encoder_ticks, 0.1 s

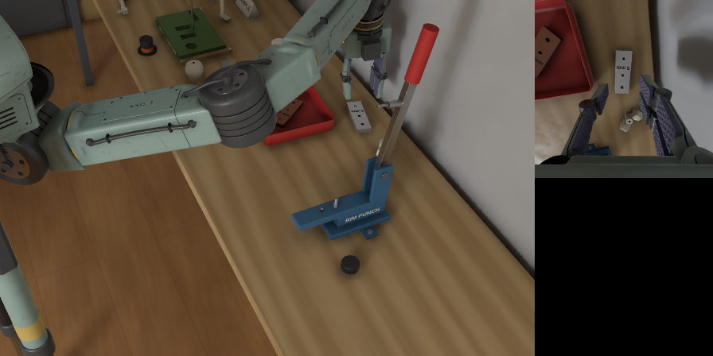R joints 52 108 -89 71 104 -92 137, 830 -161 87, 8 -2 -100, 89 -44 8, 45. Torso joints 555. Base. Camera -2 -875 927, 45 54 -71, 78 -63 1
2641,3273,1033,2860,3231,997,3602,45,555,0,0,2048

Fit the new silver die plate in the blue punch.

2600,3257,1015,2786,3241,955,3600,45,555,0,0,2048
